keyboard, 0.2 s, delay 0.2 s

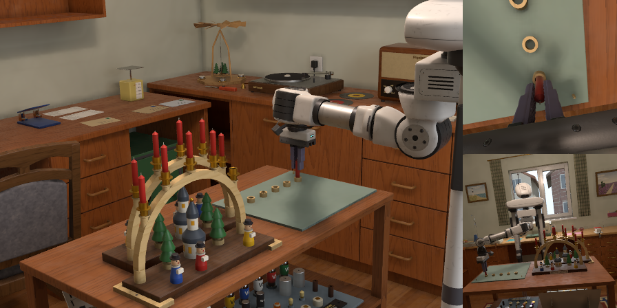R 196 643 2054, 0 100 0, -75 0 66, 14. Base. Camera 706, -1 28 96, 100 3 0

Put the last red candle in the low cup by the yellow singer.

> r8 x14
